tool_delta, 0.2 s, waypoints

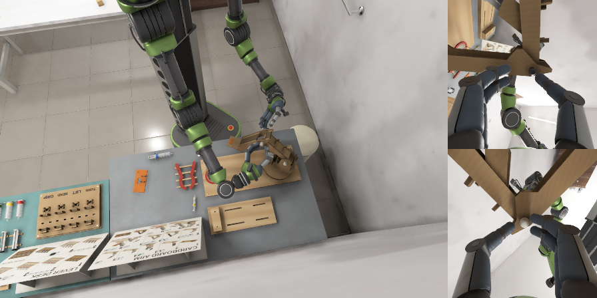R 148 1027 411, 40 1 91, -88 27 39, 24, tips 0 -21 145, 12 21 147, -12 20 147. L 185 1046 530, -40 0 -92, 45 -87 -19, 40, tips 0 30 146, 12 -27 146, -12 -27 147. Base. Camera 2096, -1 93 37, 100 1 0

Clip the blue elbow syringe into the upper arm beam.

R526517464505513503501t500500500i500499500m500501500 L500510487518494505547t500526499i500473500m500473500 B500501500
